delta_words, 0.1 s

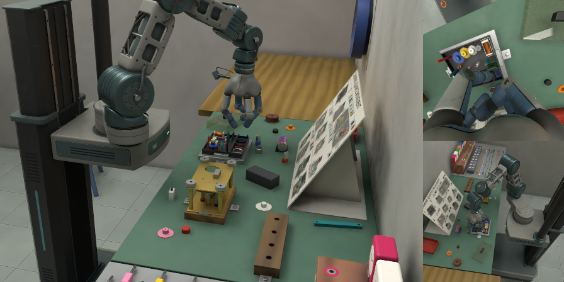R 99 536 1371, -2 100 -2, 97 3 22, 17, tips 0 -18 157, -23 0 98, 0 18 157, -21 0 124. Base. Camera 617, 1 40 92, 100 -2 0

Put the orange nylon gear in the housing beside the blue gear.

R right 40 down 5 away 35 ccw 3 tipright 1 close 1i500500500m500501500r500500500 B500500500
